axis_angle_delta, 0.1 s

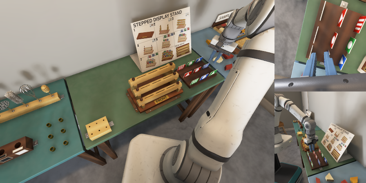R 618 -157 151, 0 1 -100, 50 87 1, 16. Camera -7 162 673, 54 10 -83, 18 -98 0

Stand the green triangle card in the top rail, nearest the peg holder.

position: 1.1 -3.8 -2.6; rotation: -0.03 -0.01 -1.00 15.0
